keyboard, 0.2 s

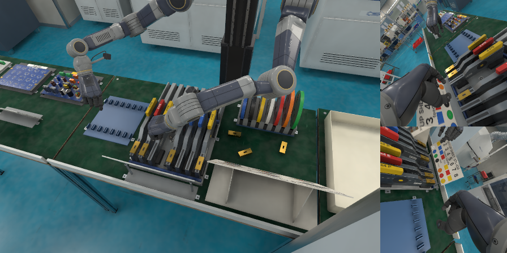R -441 705 654, -16 98 -8, 46 0 -89, 16, tips 15 25 124, 15 68 125, 6 43 74, -10 40 66, -21 39 59. L -138 678 460, 0 100 0, 95 0 -31, 16, tips 15 -25 124, 15 -68 126, 6 -43 74, -10 -41 66, -22 -39 59. Base. Camera 1716, -5 80 59, 100 7 0

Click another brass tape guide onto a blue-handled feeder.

R> x1 L> d5 f2 w2 e1 x1
